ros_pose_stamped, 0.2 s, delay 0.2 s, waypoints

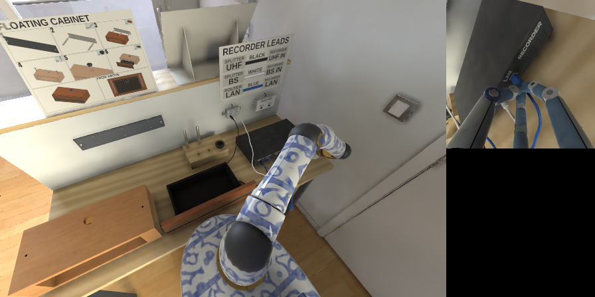R 305 -595 832, 70 -9 -71, -71 6 -70, 0, tips 0 -3 145, 7 4 146, -7 4 146. Base. Camera 6 107 1567, 55 -37 -75, -55 -83 0
pose: {position: {x: 0.3051, y: -0.5948, z: 0.8321}, orientation: {x: -0.621, y: 0.686, z: -0.290, w: 0.245}}
gripper: {position: 0.0000}
thumb: {thumb_x: 0.0000, thumb_y: -0.0026, thumb_z: 0.1450}
index: {index_x: 0.0067, index_y: 0.0044, index_z: 0.1461}
middle: {middle_x: -0.0069, middle_y: 0.0043, middle_z: 0.1462}
base: {forward: 0.0000, left: 0.0000, turn_left: 0.000}

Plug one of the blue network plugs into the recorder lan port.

pose: {position: {x: 0.3043, y: -0.5947, z: 0.8323}, orientation: {x: -0.624, y: 0.684, z: -0.293, w: 0.241}}
gripper: {position: 0.0187}
thumb: {thumb_x: 0.0000, thumb_y: -0.0217, thumb_z: 0.1470}
index: {index_x: 0.0188, index_y: 0.0110, index_z: 0.1469}
middle: {middle_x: -0.0180, middle_y: 0.0109, middle_z: 0.1469}
base: {forward: 0.0001, left: 0.0000, turn_left: 0.001}
